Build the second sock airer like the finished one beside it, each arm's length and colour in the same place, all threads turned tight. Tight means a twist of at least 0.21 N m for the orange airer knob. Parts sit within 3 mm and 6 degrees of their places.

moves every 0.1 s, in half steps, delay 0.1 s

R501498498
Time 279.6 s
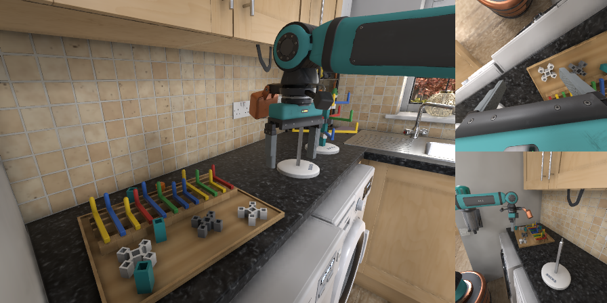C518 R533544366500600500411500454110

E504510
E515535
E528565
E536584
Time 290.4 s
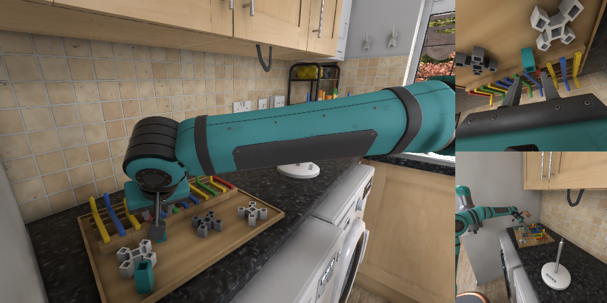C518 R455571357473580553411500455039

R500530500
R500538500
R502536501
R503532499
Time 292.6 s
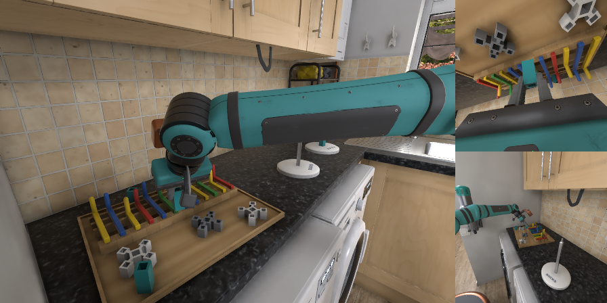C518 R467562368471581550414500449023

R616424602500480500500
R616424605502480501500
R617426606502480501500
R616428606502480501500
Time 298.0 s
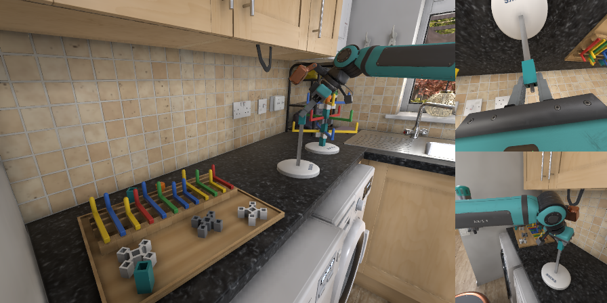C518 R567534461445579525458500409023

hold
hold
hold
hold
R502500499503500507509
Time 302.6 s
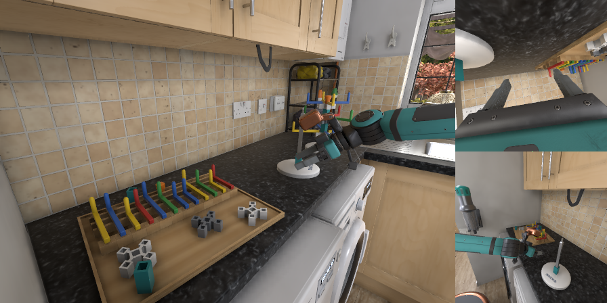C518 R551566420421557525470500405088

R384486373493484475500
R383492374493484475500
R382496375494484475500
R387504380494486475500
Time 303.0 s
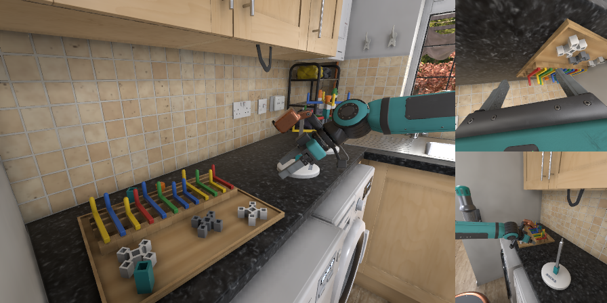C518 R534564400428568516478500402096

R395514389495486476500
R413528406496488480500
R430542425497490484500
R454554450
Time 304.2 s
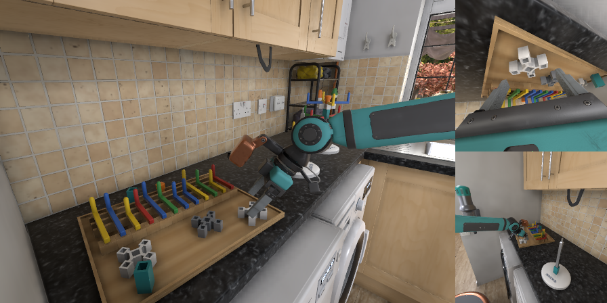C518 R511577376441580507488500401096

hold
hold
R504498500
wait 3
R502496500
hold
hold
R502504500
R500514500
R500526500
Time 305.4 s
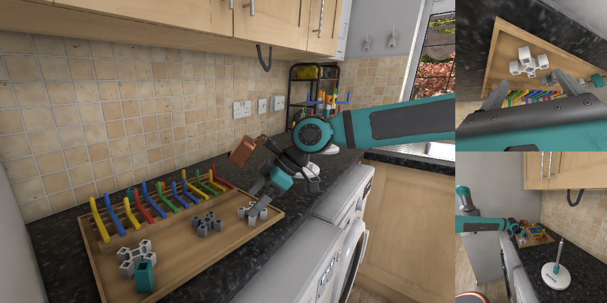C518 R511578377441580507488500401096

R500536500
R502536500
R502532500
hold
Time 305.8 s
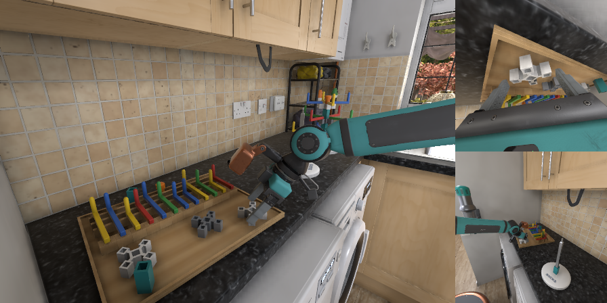C518 R510583377441580507488500401096

hold
hold
R502498500500500502460
R502498500500500502460
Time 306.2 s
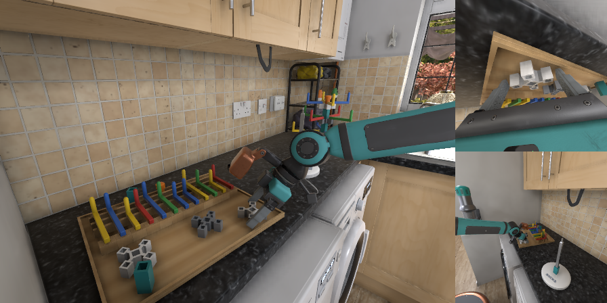C518 R510585377441580507488500401096

R504498500500500500460
R504498498500500500490
R504498498500500500490
R502498498500500500490
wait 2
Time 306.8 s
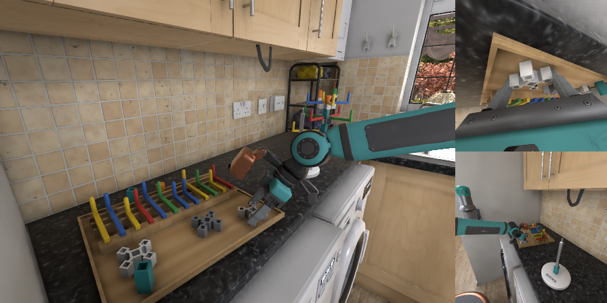C518 R511585377440580507488500401077

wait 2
R502484500
R504468501500502500500
R509438511500506500500
R519414526500510500500
R537392554500520500500
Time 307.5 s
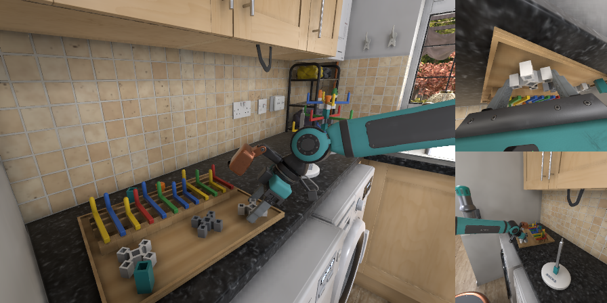C518 R511582377440580508487500401077

R556382581500528500500
R570380604500538502500
R580382616502542502500
R584386623502546499500
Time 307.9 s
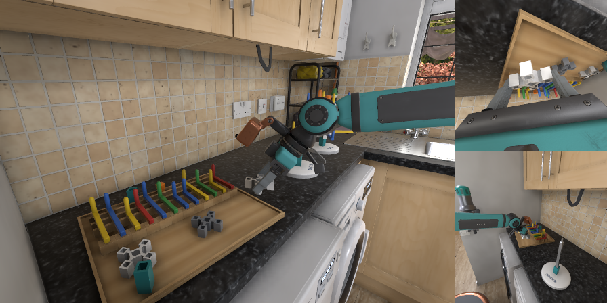C518 R517565387442580514475499403077

R587388625502546499500
R588394627502548499500
R588396629502548499500
R590396629502548499500
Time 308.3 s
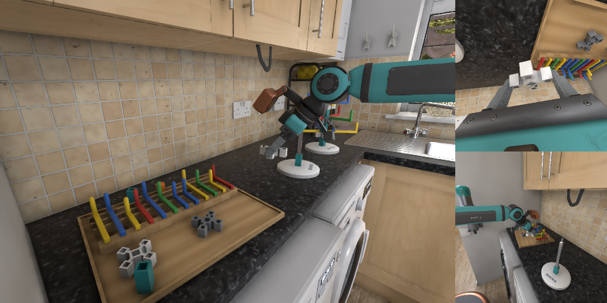C518 R530548406447580528453499412077

R591398630502548499500
R592398631502548499500
R592400632502550499500
R593404632501550499500
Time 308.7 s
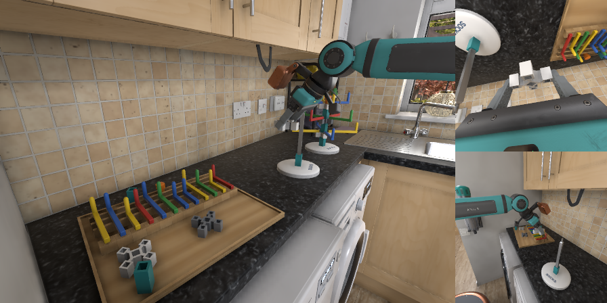C518 R543533426456580540432499427077

R593410629503550500500
R588420622503546500500
R581432610503542500500
R570454596500536500500
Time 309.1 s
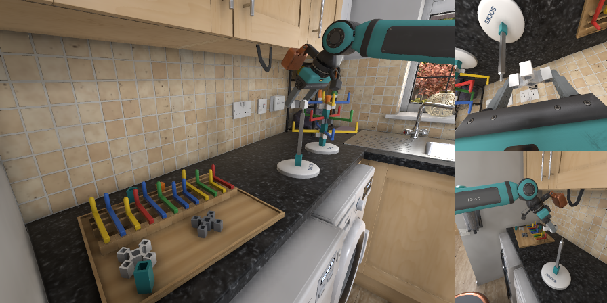C518 R557519446468580550415499447077

R557480578500530500500
R540510553500520500500
R526534531503512499500
R514542514
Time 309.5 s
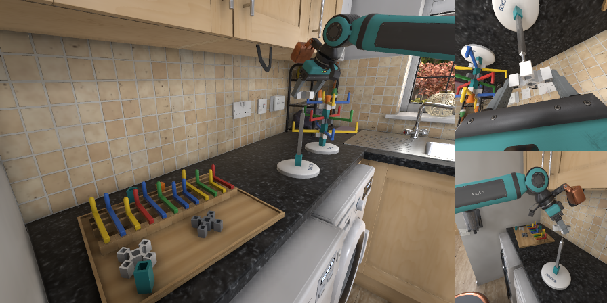C518 R567514460476580555408499462077

R507536505
R502524501500502500500
hold
hold
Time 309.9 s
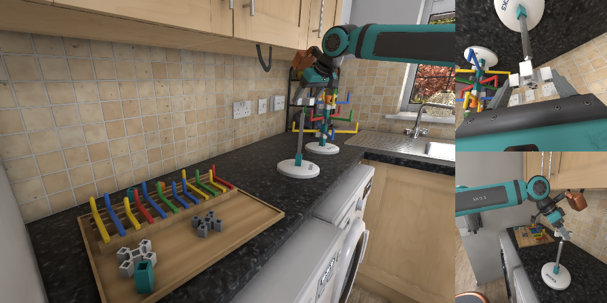C518 R568520462478580556407500464077

hold
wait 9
R500508496
R500520496
R500536496
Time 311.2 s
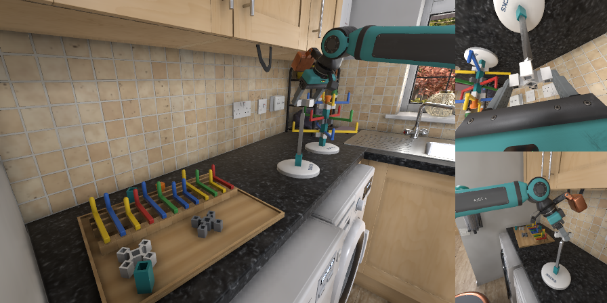C518 R568521462479580556406500465077

R501546496
R501554498
R501556498
R501548498
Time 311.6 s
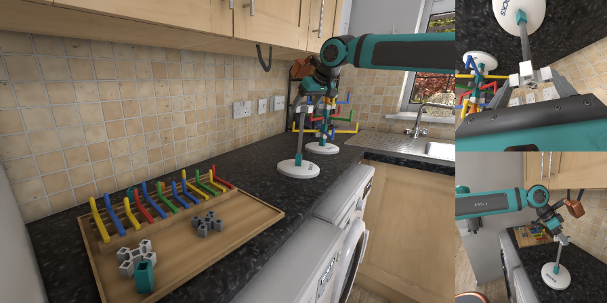C518 R568528462479580556406500465077

R501538496
hold
R501508496
hold
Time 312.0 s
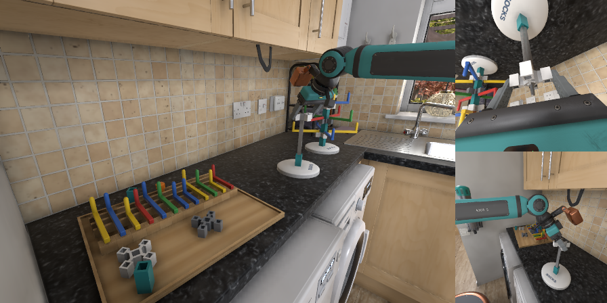C518 R568535462479580557406500465077

hold
hold
R501500496509500504509
R501504498519500507500
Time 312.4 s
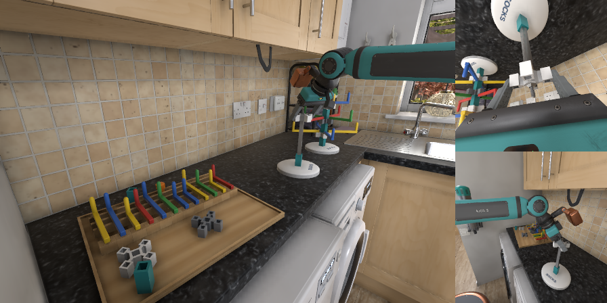C518 R568535462479580557406500465077

R500510500534500513500
R500516500547500518509
R500522500554500520509
R500524500556500521500
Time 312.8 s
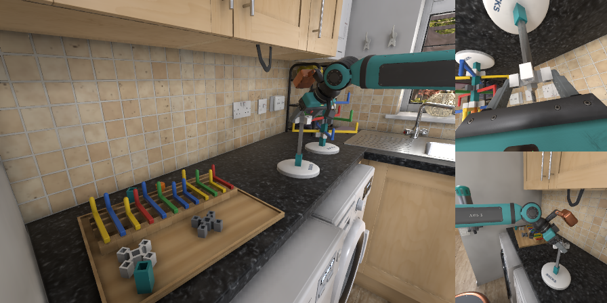C518 R568537462474567570406500465078

R501524498553500519500
R501526498543500516500
R501524498536500513500
R499526497527498512500
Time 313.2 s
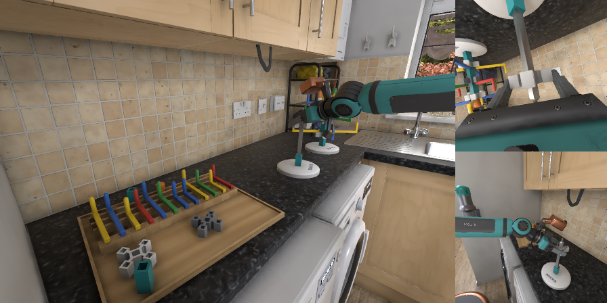C518 R568541463469543585406500466078

R499530497522498510500
R499538496516498508500
R501554496
R501568496
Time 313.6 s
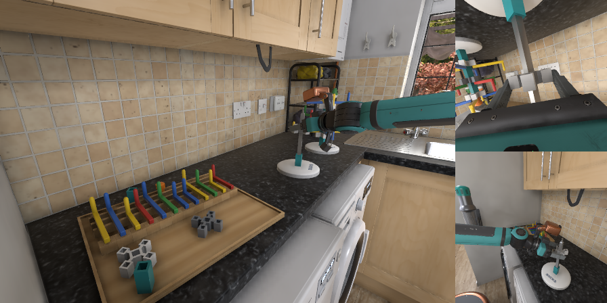C518 R568546463467531589406500465078

R501580498
R501586498
R501584498
R501576498
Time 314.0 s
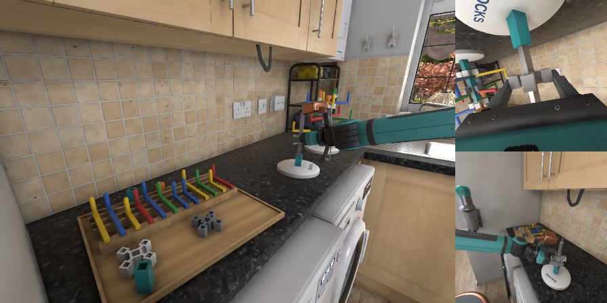C518 R568559463466529589406499465078

R501560498
R501542498
R501524498
hold
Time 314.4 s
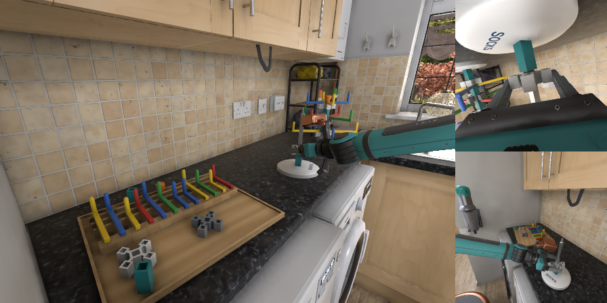C518 R568568463466530589406499465078

hold
hold
hold
R501500498500500500518
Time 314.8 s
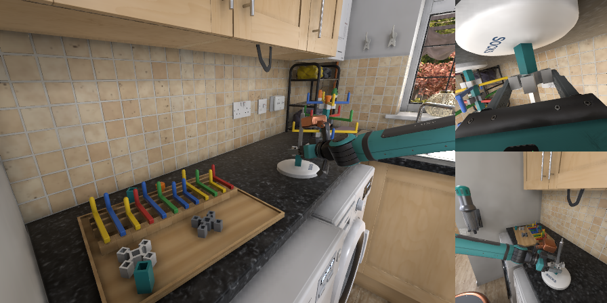C518 R568569463466529590406500465078

hold
hold
hold
R503496497
R507494488
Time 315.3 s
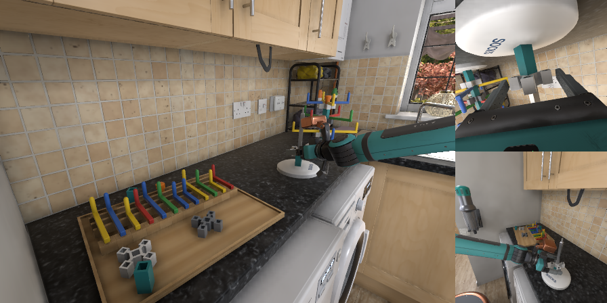C518 R567569462466529590406500465096

R510490474
R514482452498500499500
R514476433496500499500
R507474424491500496500
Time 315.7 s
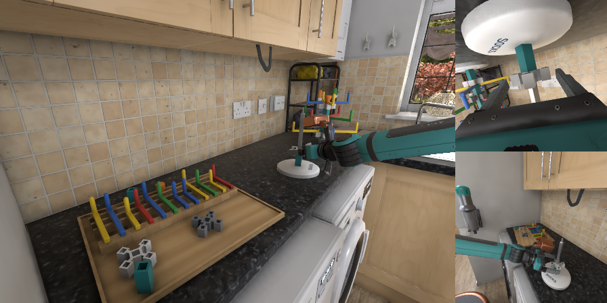C518 R569568458466530589406500465096

R496476424487500495500
R480482428481500493500
R467484432478498492491
R449486430472496490500
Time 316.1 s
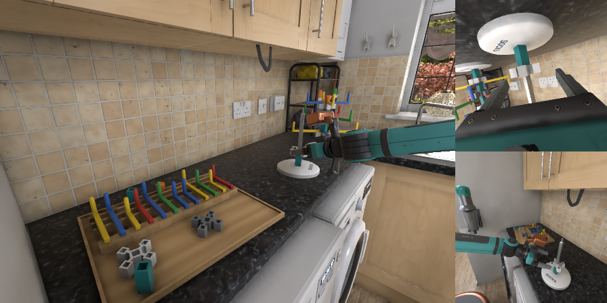C518 R568565447468536587406500465096

R433490426466494488476
R406492420459490483500
R383496415452486480484
R363498410447482477500
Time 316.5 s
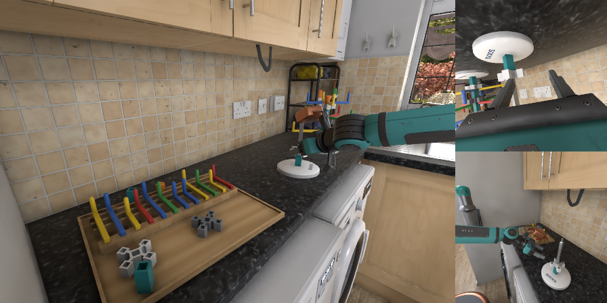C518 R557563436469553579407500463060

R351500409443482475484
R347500411444480473500
R344500412445480472484
R344500414444480473500
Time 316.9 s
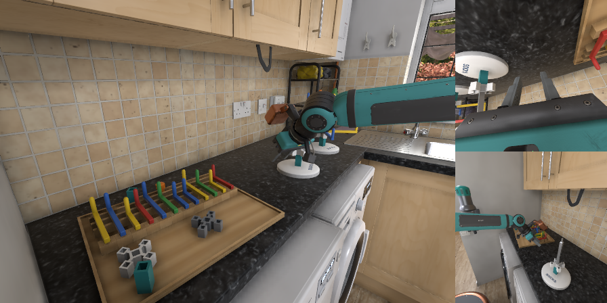C518 R535563423472577557411501454028

R344500415445482471500
R346502415446482470500
R346502418448482467500
R350506420449482465500
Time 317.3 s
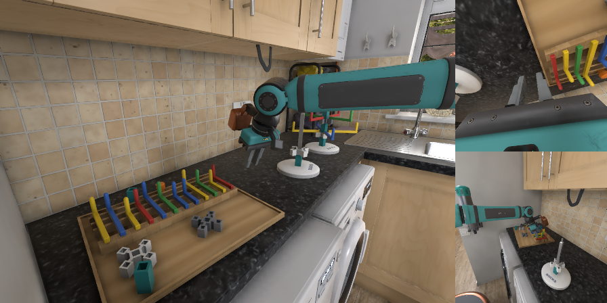C518 R511564410481594530416500446022

R355510423451484465500
R369518430456486469500
R385526440461488471500
R413540453470490477500
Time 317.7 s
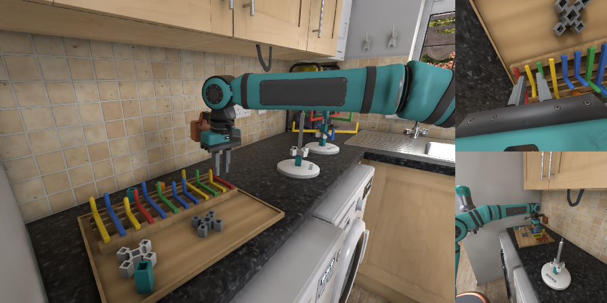C518 R488565398497600504421500438022

R438554468478494482500
R466566482
R486568491
R498558496
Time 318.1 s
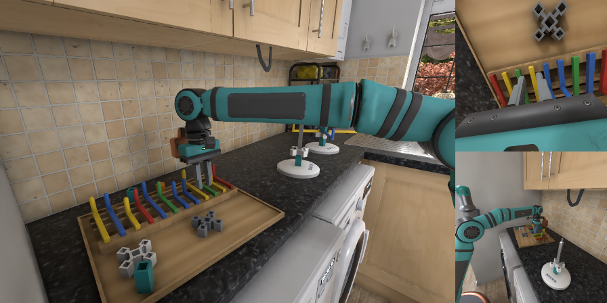C518 R478574393507599492424500435022

R501542498
hold
hold
hold
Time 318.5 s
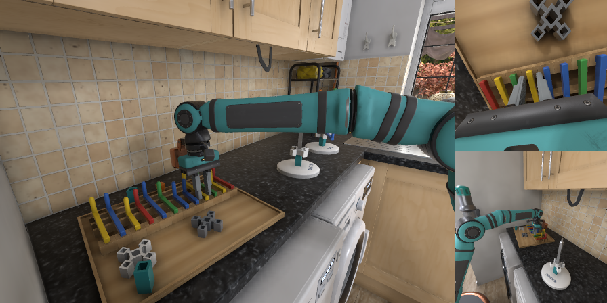C518 R478581392507599492424500435022

R503498500
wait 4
R503496500
hold
hold
hold
R503496500
hold
hold
R503496500500498500478
hold
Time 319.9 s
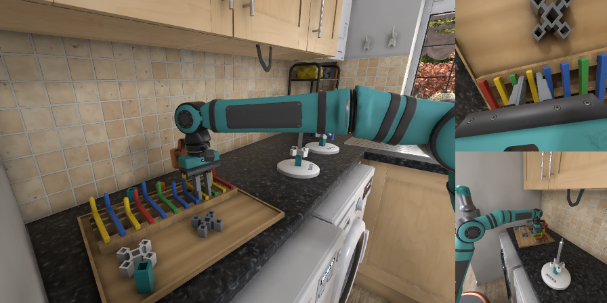C518 R478581393507599492424500435022

hold
R503498500500500500500
R504490498
R504478498
R504456498
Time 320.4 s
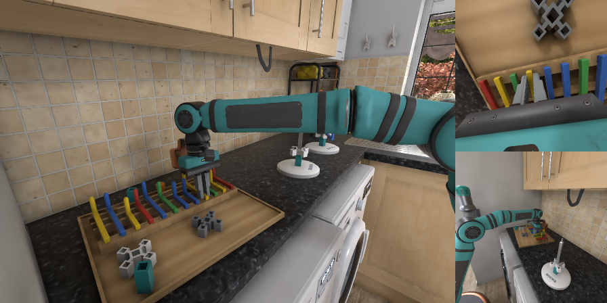C518 R478581393507599492424500435011

R504430501
R515410507502492501500
R528400519503482503500
R555400537503468505500
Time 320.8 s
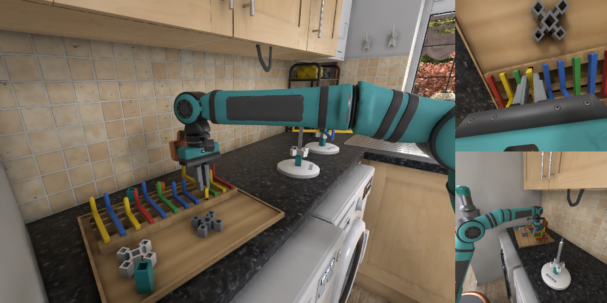C518 R478573393507599492424500435011

R588408558505456507500
R612420577504448507500
R631434590505444506500
R637444596504444505500
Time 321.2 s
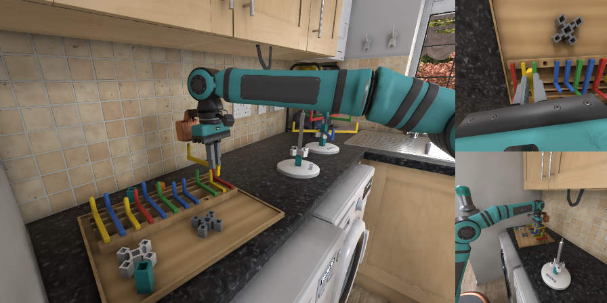C518 R489559400505600495439499421011

R641454599504442502500
R643460602504442503500
R643464602503442503500
R643466604501444502500
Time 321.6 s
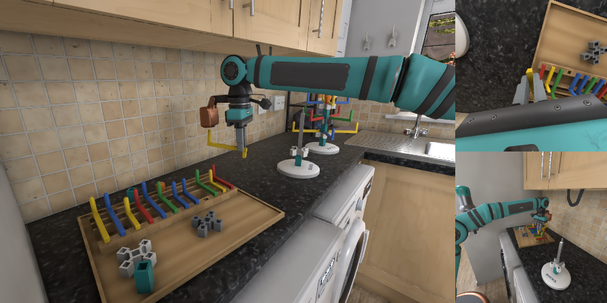C518 R510551416504600498466500406011

R642470604500444500500
R641474607502444498500
R640480613502444496500
R635486611502446494500
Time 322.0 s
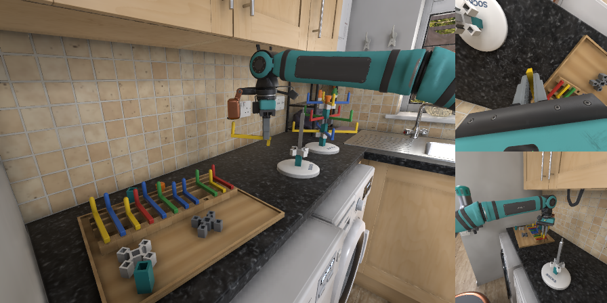C518 R531547432503600499496499400011

R626494609502450490500
R610508597503456488500
R589526579504464489500
R564544557502474492500
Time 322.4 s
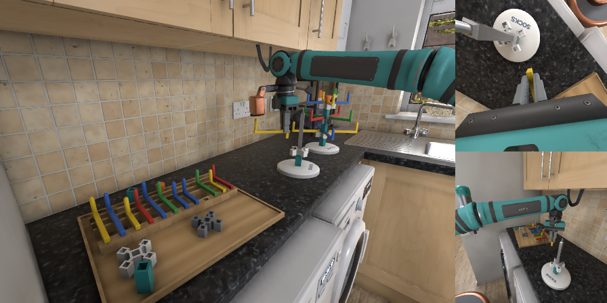C518 R551546449506600501524500403011

R540558535502484494500
R521558518
R509548505
R504532501
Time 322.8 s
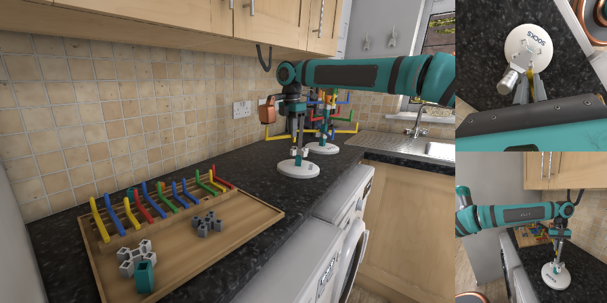C518 R559554457510599503535499406011

hold
hold
R501500498
hold
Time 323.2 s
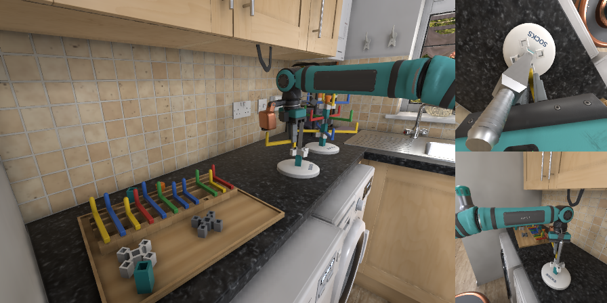C518 R559558457510599503535500406011

hold
hold
hold
R501498498
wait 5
R501504498
R501510498
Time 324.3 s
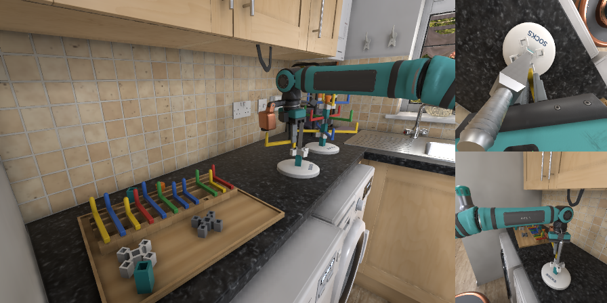C518 R559558457510599503535500406011

R501518498
R501524498
R501526498
R501526498
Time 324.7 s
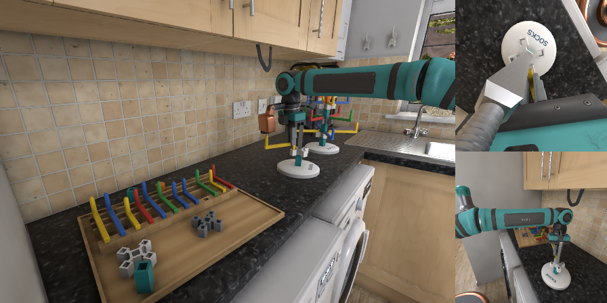C518 R559561457510599503535500406011

R503522499501500503500
R503518499
R503510499
hold
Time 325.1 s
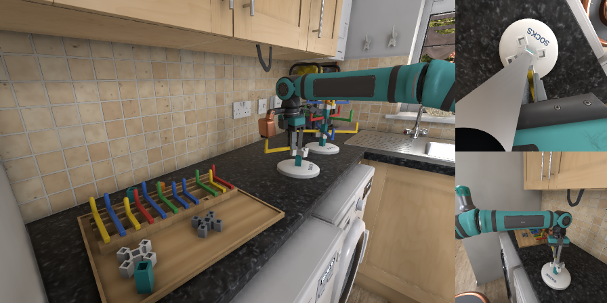C518 R559565457510599504535500406011

hold
hold
R501498498500500500511
hold
hold
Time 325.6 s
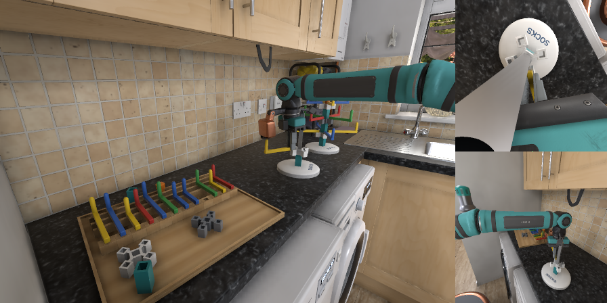C518 R559565457509599504535500406012

R503498499
R503492499
R503480499
R500460496500502500500
R495440490500504500500
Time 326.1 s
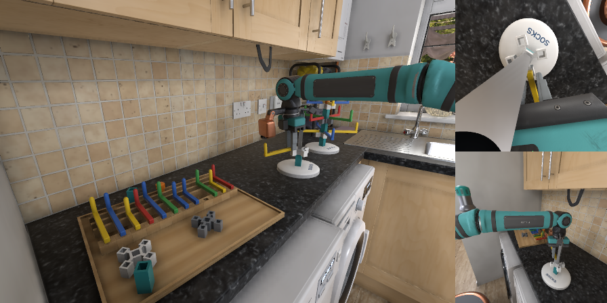C518 R559565457510599504535500406022

R480432473500510500500
R459438449500518500500
R432452421501528498500
R407468398501536498500
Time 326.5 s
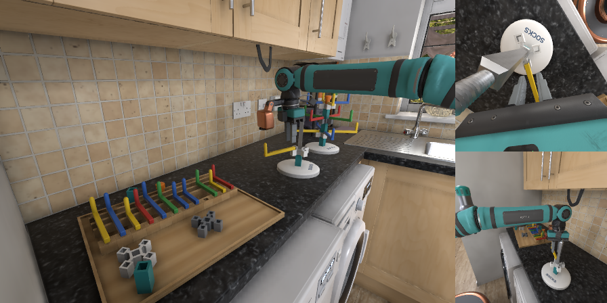C518 R556556454510599504531500405022

R387482385501542498500
R374494381498544500500
R368502382498546502500
R364508385498546502500
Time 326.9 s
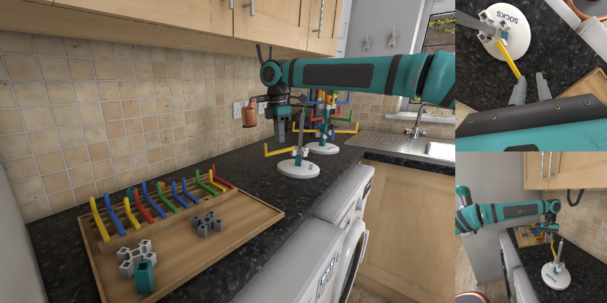C518 R540552438512599502511501401022

R363512387500546502500
R360516388500546502500
R359518391500546502500
R359518391498546502500
